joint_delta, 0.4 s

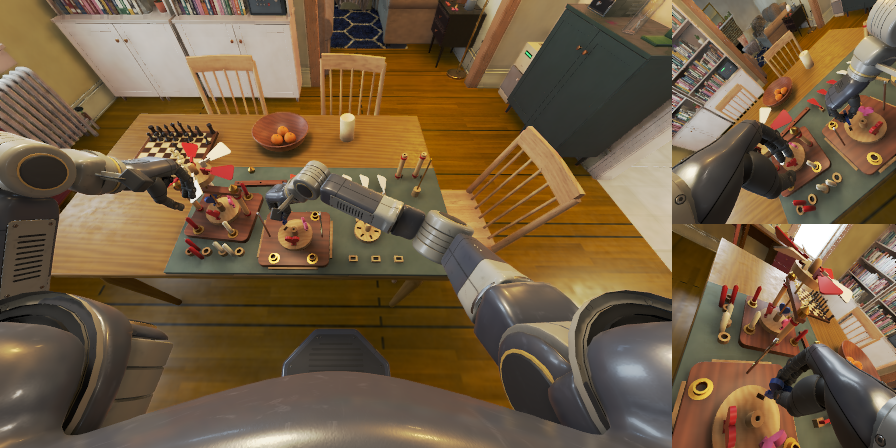R joints -3 55 -68 68 48 -54 6, 495 169 134, -2 5 -100, 54 84 3, 3, tips 15 38 124, 23 55 126, 6 55 125, -10 43 56, -22 42 51. L joints 85 63 -60 118 69 -90 8, 413 342 317, 0 0 -100, -98 17 0, 18, tips 15 -30 124, 24 -63 125, 7 -63 126, -10 -40 66, -21 -39 59. Torso joints 616. Base. Head 0 58. Camera 102 3 713, 53 0 -85, 0 -100 0

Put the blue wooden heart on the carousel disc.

R493495501473536522439497t502517493i498490496m500492495r500499500l500500500 Lt500500500i500500500m500500500r500500500l499500500 B500500500
